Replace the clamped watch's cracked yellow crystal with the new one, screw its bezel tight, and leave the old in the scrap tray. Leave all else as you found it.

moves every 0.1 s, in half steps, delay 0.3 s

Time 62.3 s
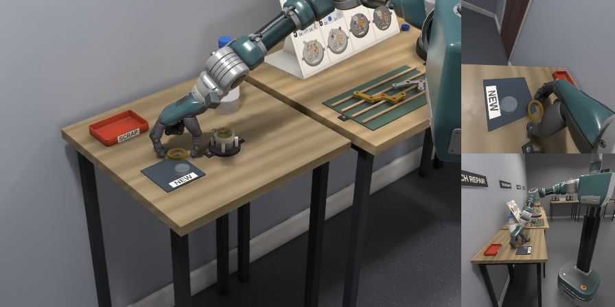C534 R472730601497600491400497508053t515512624i524581625m506581625r490540566l479539559e564649642

R531436508504494499500t500505500i499495500m500495500
R557444517506492498500i500495500m500495500
R577466524506492500500t500504500i500495500m500495500
R584488526504492501500t500504500i500495500m500496500
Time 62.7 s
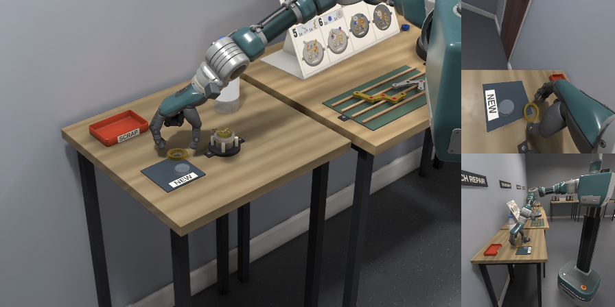C534 R473723602497600492400497507052t515513624i524580625m506580625r490540566l479539559e566646643

R579500523504492499500t500504500m500497500
R568504518506490498500t500501500i500499500m500499500
R547514512506492498500t501506499i500497500m500497499r500500499l500500499
R529520508504494499500t500501500i500499500m500499500r499500500l500500501
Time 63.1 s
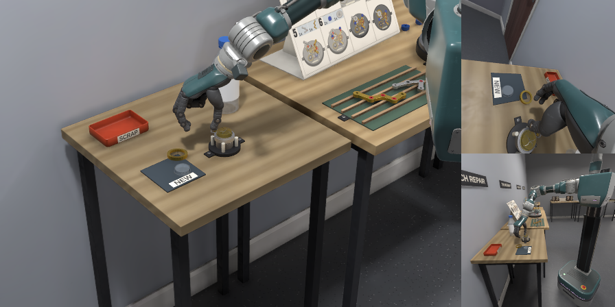C534 R487716607497600496400497502039t515518624i524573625m506574625r490540566l479539559e580642649

R513514502502496499500t500506499i500497499m500497499r500500499l501500500
Rt500499500i500502500m500501500r500500501l501500501
R503500497
Ri500502501m500502501
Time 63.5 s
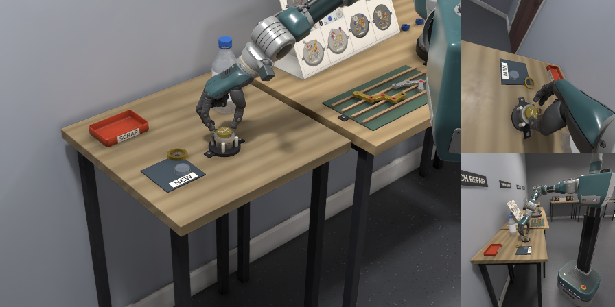C534 R497718610497600499400497496032t515523624i523570625m506571625r490540565l478539559e589641651

hold
hold
R501502498
R501506496
